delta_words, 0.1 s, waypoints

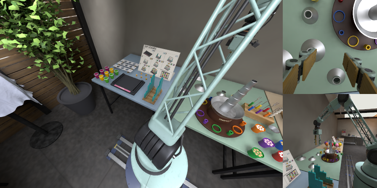R 608 413 635, -1 100 -2, -69 -2 -73, 69. Base. Camera 1443, 0 73 68, 100 0 0

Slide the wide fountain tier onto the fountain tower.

R right 28 down 63 away 109 tipaway 1 ccw 1 open 5
